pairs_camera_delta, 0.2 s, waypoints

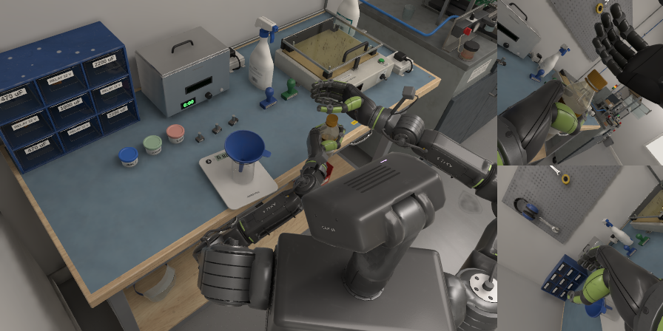R 174 -167 1023, -99 2 -10, -8 -76 64, 61, tips 15 9 125, 21 84 125, 4 85 125, -12 84 122, -28 87 109. L 259 -101 1174, 83 -41 38, 55 72 -42, 0, tips 20 -40 118, 20 -50 121, 5 -40 118, -11 -46 119, -27 -61 109. Camera 1004, 5 -65 -76

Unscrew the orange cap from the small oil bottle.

R: position x=-1 y=+0 z=+0 rotation rx=+0.0 ry=+0.0 rz=+0.0 grip=-1 thumb thumb_x=+0 thumb_y=+0 thumb_z=+0 index index_x=+0 index_y=+1 index_z=+0 middle middle_x=+0 middle_y=+0 middle_z=+0 ring ring_x=+0 ring_y=+0 ring_z=+0 little little_x=+0 little_y=+0 little_z=+0 | L: position x=+0 y=+0 z=+0 rotation rx=-0.1 ry=+0.0 rz=+0.0 thumb thumb_x=+3 thumb_y=-36 thumb_z=-22 index index_x=-1 index_y=+19 index_z=-10 middle middle_x=+0 middle_y=+0 middle_z=+0 ring ring_x=+0 ring_y=+0 ring_z=+0 little little_x=+1 little_y=+2 little_z=+0
